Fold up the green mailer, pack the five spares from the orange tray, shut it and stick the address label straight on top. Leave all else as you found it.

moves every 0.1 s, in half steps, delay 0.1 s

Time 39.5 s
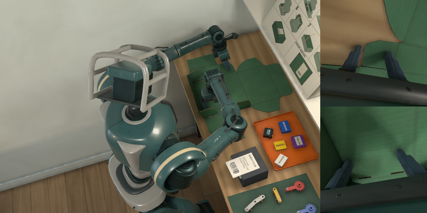C553 R504895535500600500597500523094e519830462 L524894595521598495520491402050e445840566

L499508482
L500508484
L500508493498500501500
hold
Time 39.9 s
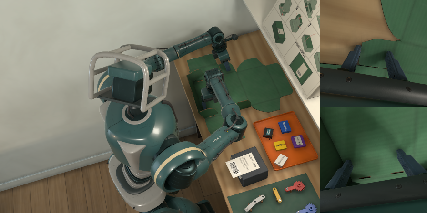C553 R504895535500600500597500523094e519830462 L523894594521598496520491402052e444841566

L500504496
L501496495
L500484493
L503472489
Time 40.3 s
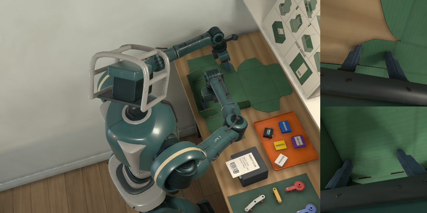C553 R504895535500600500597500523094e519830462 L523893593521598496520492402052e443840566

L503466482
L506462471
L509462463
L512470452
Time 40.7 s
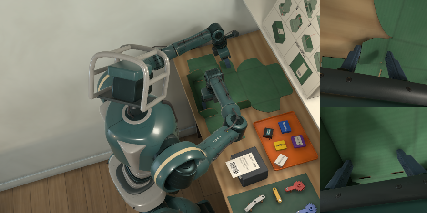C553 R504895535500600500597500523094e519830462 L524885591521598497520492402053e443839567

L512480445
L514494439493500500500
L514506439e503510494
L514520436488502500500
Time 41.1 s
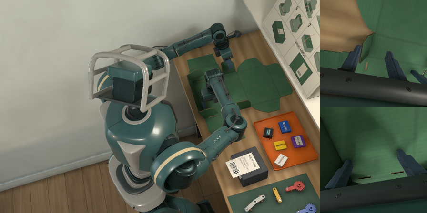C553 R504895535500600500597500523094e519830462 L526877581521598497520492402051e443840567

L515534441484502500500
L512548449480500498500
L509556460480500498500
L509554467481500495500
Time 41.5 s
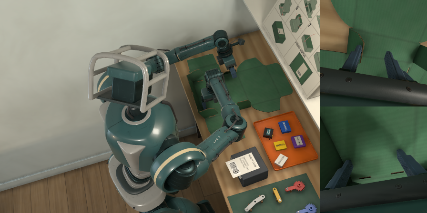C553 R504895535500600500597500523094e519830462 L528880568522597488520484403051e444843564

L508548474484500496500
L504534486
L503510501
L498476517505500501500
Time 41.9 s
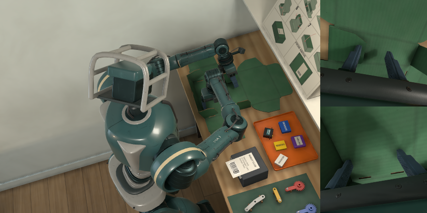C553 R504895535500600500597500523094e519830462 L530890562524595478519473406051e443848561

L496452533514500504500
L494450550519500505500
L490462563521502504500
L487480574515502503500
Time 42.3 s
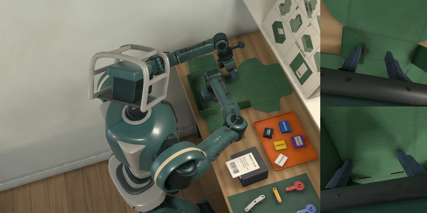C553 R504895535500600500597500523094e519830462 L528881568522597487520482404051e444844564

L487496570508500502500
L493502548
hold
hold
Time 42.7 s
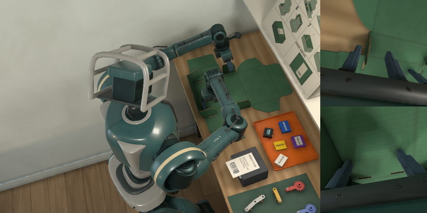C553 R504895535500600500597500523094e519830462 L526878581521598494520490402051e443839567

hold
hold
L500486504504520502540
L497468506509540504540
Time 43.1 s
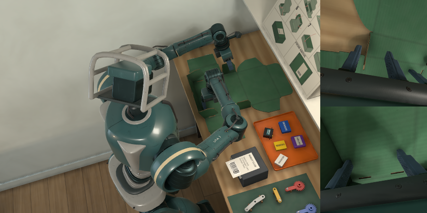C553 R504895535500600500597500523094e519830462 L526878581521598495520490402051e443839567

L494476506511548503540
L494496506510550501534
L496508505510552501500
L496508505510552501500
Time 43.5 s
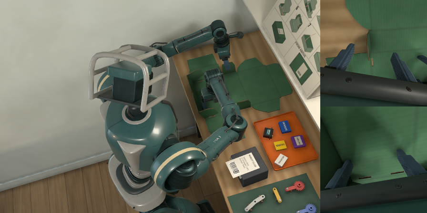C553 R504895535500600500597500523094e519830462 L524873581517598496486498401083e443836569

L496508505510552501500
L495506507510552501500
L494508506512552500500
L496508505512550500500
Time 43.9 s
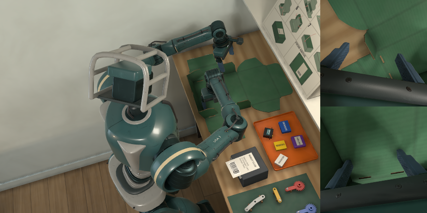C553 R504895535500600500597500523094e519830462 L523874582516599498449506414099e442834570

L496508505510550501500
L496506505510550501500
L494508506510552501500
L496508505510552501500
